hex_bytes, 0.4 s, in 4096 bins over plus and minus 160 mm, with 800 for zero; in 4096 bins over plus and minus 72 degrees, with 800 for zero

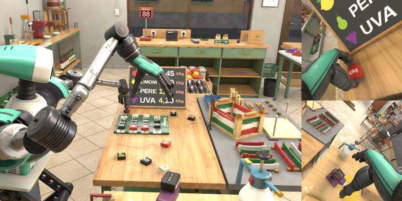R 6 313 895, 0 100 0, 100 0 -2, 96, tips 15 -12 123, 21 106 124, 4 106 125, -13 107 122, -28 104 102. L -152 746 1857, 1 100 0, 7 0 -100, 42, tips 15 -17 124, 24 -73 125, 7 -74 125, -10 -40 66, -21 -40 59. Base. Camera 775, 1 35 94, 100 -2 0

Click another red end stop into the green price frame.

8008008008008008000008008008008008008008008008008008008008008008007FC8037DC800800800BF48127327D37F78647EC7F386C7DF8018037CA8068017DC800800800
